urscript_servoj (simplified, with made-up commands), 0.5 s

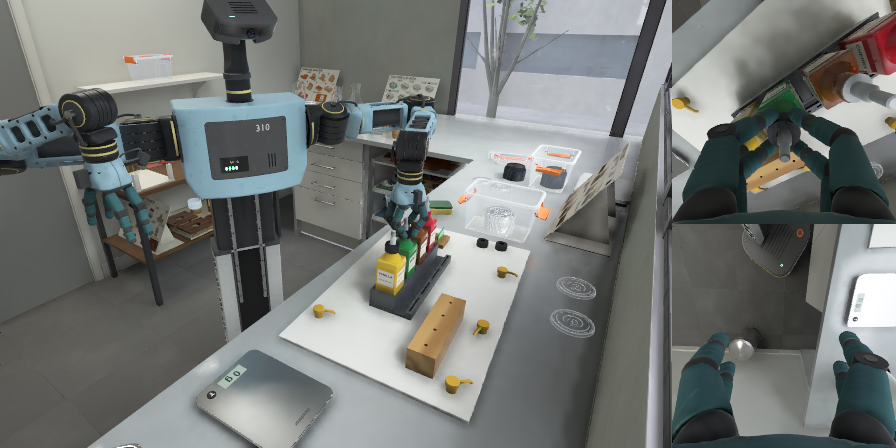R joints 102 93 -74 141 113 -108 18, 280 -301 303, 0 0 -100, 83 56 0, 112, tips 19 -66 131, 19 66 131, -19 66 131, -19 -66 131. L joints 69 95 -71 135 -90 87 132, 328 335 183, 0 0 -100, -2 100 0, 9, tips 20 12 129, 19 -13 130, -19 -13 130, -19 13 130. Torso joints 821. Base. Camera 1114 -191 667, -82 35 -45, 39 92 0
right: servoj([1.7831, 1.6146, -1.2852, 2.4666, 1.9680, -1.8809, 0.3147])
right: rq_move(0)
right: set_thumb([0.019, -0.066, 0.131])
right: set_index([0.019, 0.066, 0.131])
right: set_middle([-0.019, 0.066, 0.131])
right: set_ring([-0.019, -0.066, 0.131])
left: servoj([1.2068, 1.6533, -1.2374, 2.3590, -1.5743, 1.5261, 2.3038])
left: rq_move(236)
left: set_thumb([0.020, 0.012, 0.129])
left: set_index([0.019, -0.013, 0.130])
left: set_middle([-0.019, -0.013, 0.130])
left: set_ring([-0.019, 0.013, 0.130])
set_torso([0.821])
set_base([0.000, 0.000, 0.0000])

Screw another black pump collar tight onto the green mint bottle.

right: servoj([1.7838, 1.6136, -1.2845, 2.4669, 1.9691, -1.8815, 0.3163])
left: servoj([1.1588, 1.6514, -1.1979, 2.3589, -1.5798, 1.5204, 1.1147])
left: rq_move(255)
left: set_thumb([0.019, -0.013, 0.114])
left: set_index([0.019, 0.025, 0.102])
left: set_middle([-0.019, 0.025, 0.103])
left: set_ring([-0.019, -0.025, 0.103])
set_base([0.000, 0.000, -0.0002])
